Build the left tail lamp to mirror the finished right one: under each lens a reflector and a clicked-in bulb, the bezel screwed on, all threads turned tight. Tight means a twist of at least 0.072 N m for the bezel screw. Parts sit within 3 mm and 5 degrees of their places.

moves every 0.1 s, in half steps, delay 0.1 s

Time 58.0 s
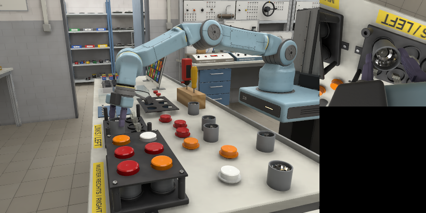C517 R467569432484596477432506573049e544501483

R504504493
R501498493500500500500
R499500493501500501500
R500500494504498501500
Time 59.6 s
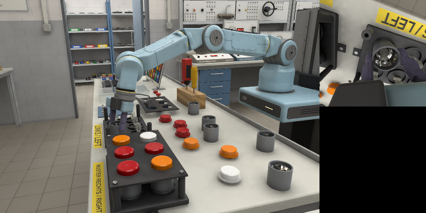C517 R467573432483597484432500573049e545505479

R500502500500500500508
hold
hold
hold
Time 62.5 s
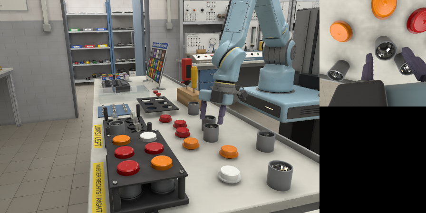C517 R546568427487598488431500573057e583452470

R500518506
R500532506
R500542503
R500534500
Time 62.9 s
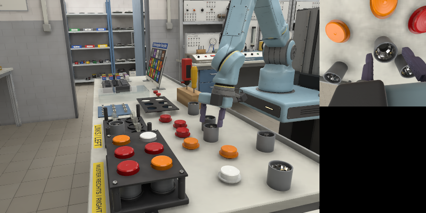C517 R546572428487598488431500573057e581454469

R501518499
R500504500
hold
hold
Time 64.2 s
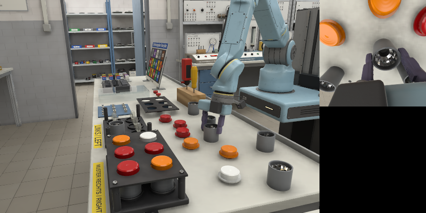C517 R546576428487598488431500573049e579457467

R500496500
R496488501
R473464507
R445442515
R411444524499500499500
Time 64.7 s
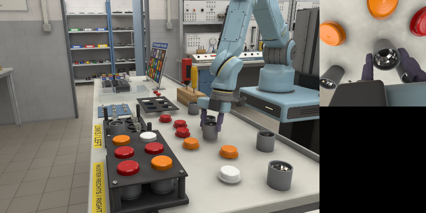C517 R542571429487598488431500573049e578454472

R385462529496500499500
R373476533496500499500
R373482536496500499500
R371484535
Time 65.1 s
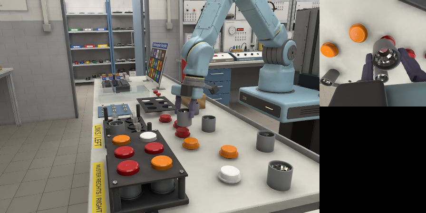C517 R520563435488598486431502573049e568456482

R371486535497500500500
R373484533497500500500
R377486532496500501500
R391490529496500501500
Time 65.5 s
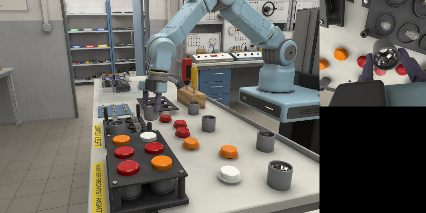C517 R492560442489598484431504573049e555468490

R409494522497500500500
R418496519497500500500
R429506517
R443512514
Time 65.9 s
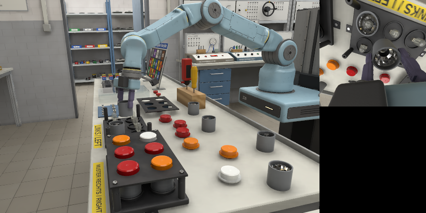C517 R469558448489598482431506572049e543488493

R466510505
R487504501
hold
hold
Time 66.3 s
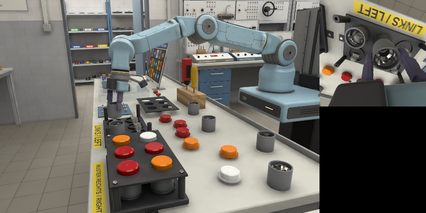C517 R463560449489598481431506573049e541495492

R501520501
R500536503
R499544501
R499540501
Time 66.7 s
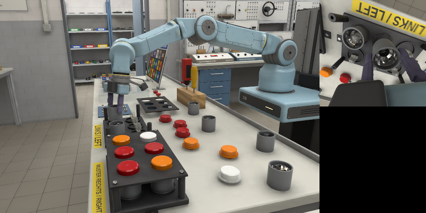C517 R463565450489598481431506573049e541498492

R500528503
R500514503
R501506501
R503506500
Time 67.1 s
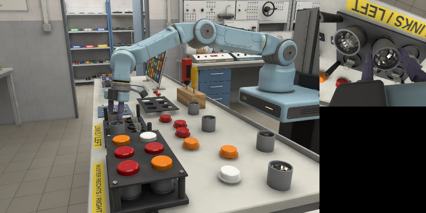C517 R463569450488597481431506573049e540500492

R501508496
R500508494
R501508493
R506506494501498499500
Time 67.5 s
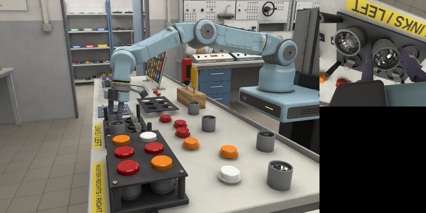C517 R463570449488598482432505573049e540501492

R504500493503498500500
R501500493
R500502494503500500500
R503502497503500500500
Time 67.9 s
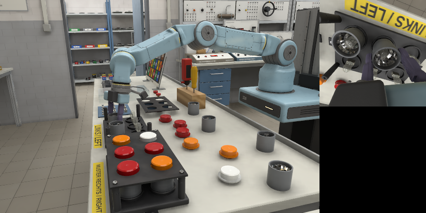C517 R463571449488598484431503573049e541502490

hold
hold
R501506499503500500500
R501512499504500501500
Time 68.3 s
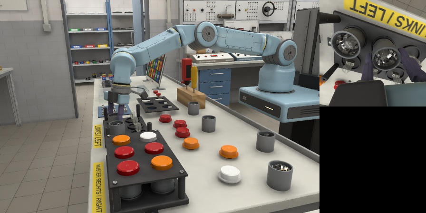C517 R463571449487598486431502573049e541502489

R501510499
hold
R501502499
hold
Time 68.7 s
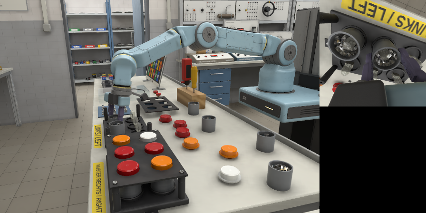C517 R463573449487598488431500573049e541502489

R501502499501500499510
R501502499501500499508
hold
hold
hold
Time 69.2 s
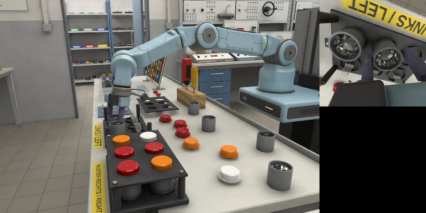C517 R463573449487598488431499573057e541503488

hold
hold
R501496499
R503476497
R506456497
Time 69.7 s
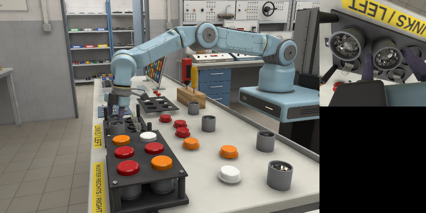C517 R463572449487599488431500573057e541502488

R525448492
R548452483
R574464475
R589480471e538406502
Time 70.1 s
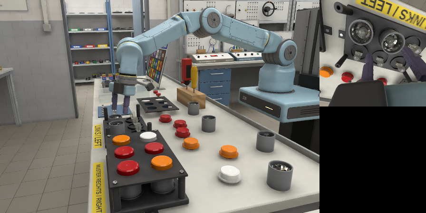C517 R470562446487598488431499573057e545490489

R601492465e542416495
R609498462500500497500
R619504458
R622506458
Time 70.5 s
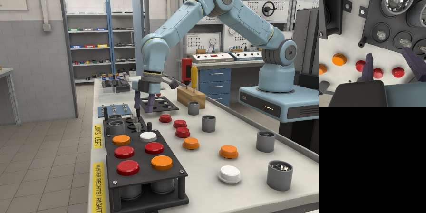C517 R497561437488599488431500573057e557467486

R622508458501500499500
R620510457
R620510457
R622510458
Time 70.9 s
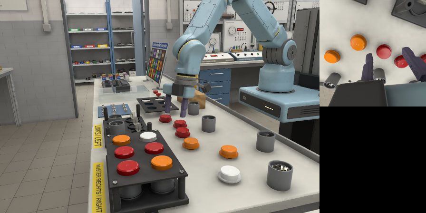C517 R520562429488599489431500573057e567459480

R620508460501500499500
R623510457
R620510457
R622508455
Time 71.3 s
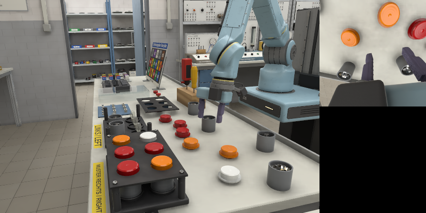C517 R550565419489599490431500573057e585452468

R620508457501500499500
R620510457
R609508462
R584506471
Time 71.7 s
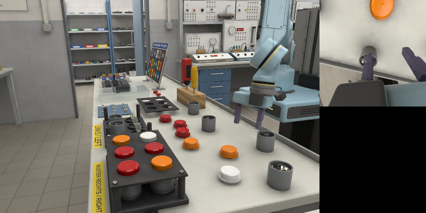C517 R573567412489599490431500573057e597450461

R555504482500500497500
R524504490
hold
R500500500
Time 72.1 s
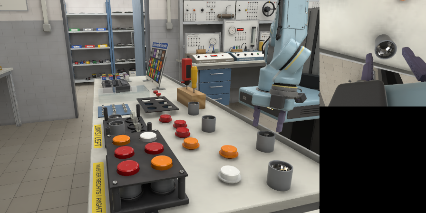C517 R583567408490599490431500573057e605450457

hold
R499502501
R500508503
R501520504
